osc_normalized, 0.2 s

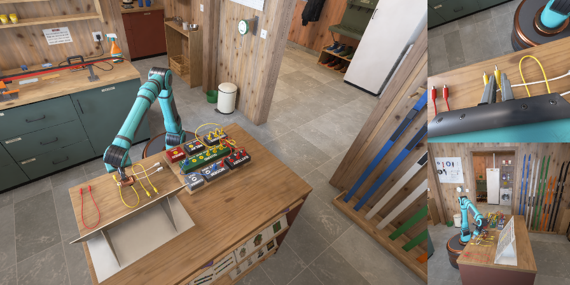R 580 -324 61, -46 -15 -87, -31 95 0, 12. Base. Camera 1442 -65 979, -71 20 -67, 23 97 4

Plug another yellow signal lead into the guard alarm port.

[0.002, -0.004, -0.001, 0.000, 0.000, 0.000, 1.00, 0.000, 0.000, 0.000]
